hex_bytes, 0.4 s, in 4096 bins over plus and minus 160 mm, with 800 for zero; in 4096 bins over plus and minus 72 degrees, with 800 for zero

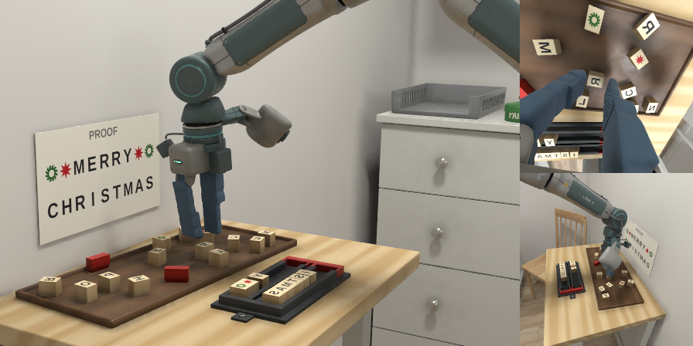R -77 339 1222, 7 100 7, 64 -10 76, 30. Camera 394, 0 20 98, 100 -1 0

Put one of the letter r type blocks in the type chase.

8327FE8127FA8077D9A9B
